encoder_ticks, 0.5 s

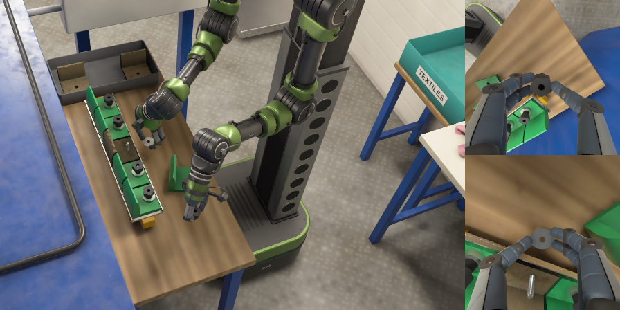R joints -39 12 74 -39 -91 -81, 468 9 910, -1 1 -100, -53 85 1, 28, tips 0 -24 145, 12 21 146, -12 21 147. L joints 18 -5 112 -16 -70 -156, 460 378 1019, 0 0 -100, 74 67 0, 25, tips 0 21 145, 12 -20 146, -12 -21 146. Torso joints 816. Base. Camera 872 1172 2438, -33 -52 -79, -91 41 11
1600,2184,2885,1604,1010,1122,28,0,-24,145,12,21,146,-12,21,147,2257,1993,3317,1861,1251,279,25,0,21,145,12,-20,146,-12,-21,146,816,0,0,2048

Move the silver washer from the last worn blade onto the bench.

1589,2184,2782,1604,1084,1196,14,0,-10,140,12,9,143,-12,9,143,2257,1993,3317,1861,1251,279,10,0,0,136,12,0,139,-12,-4,139,816,0,0,2048
